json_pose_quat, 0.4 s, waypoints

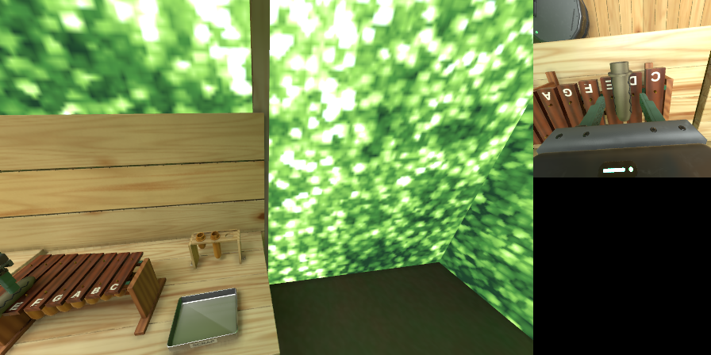R 726 -181 281, 0 0 -100, 91 42 0, 62. Base. Camera -140 -89 808, 27 -87 -41, -96 -30 0
{"arm": {"position": [0.726, -0.181, 0.281], "rotation": [0.000, 0.536, 0.844, -0.002], "gripper": 0.062}, "base": [0.000, 0.000, 0.000]}

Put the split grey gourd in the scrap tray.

{"arm": {"position": [0.725, -0.182, 0.242]}}
